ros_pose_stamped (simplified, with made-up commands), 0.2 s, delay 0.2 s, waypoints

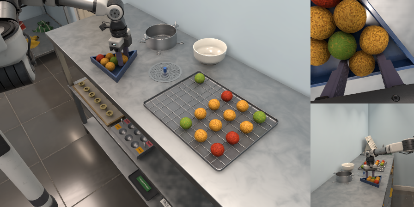R 683 104 870, 0 1 -100, 92 39 1, 47. Base. Camera 116 -661 1495, 50 52 -69, 68 -73 -6
pose: {position: {x: 0.6828, y: 0.1037, z: 0.8699}, orientation: {x: -0.554, y: -0.833, z: -0.004, w: 0.000}}
gripper: {position: 0.0468}
base: {forward: 0.0000, left: 0.0000, turn_left: 0.000}

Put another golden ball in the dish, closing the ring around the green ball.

pose: {position: {x: 0.6807, y: 0.0838, z: 0.9079}, orientation: {x: -0.558, y: -0.830, z: -0.004, w: -0.004}}
base: {forward: -0.0005, left: 0.0005, turn_left: 0.000}
